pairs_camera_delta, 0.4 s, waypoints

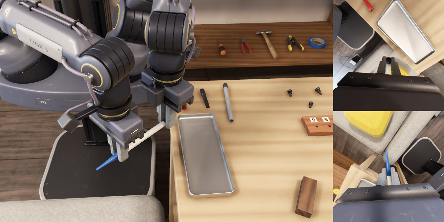R -97 84 694, -1 72 69, -70 -50 51, 13. L 0 20 765, -1 73 69, 70 50 -52, 13. Camera 647, 1 -72 -69

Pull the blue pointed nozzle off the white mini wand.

R: position x=-33 y=+22 z=-23 rotation rx=-0.1 ry=+0.1 rz=-0.3 grip=-13 | L: position x=+0 y=+0 z=+0 rotation rx=+0.0 ry=-0.1 rz=+0.0 grip=-13
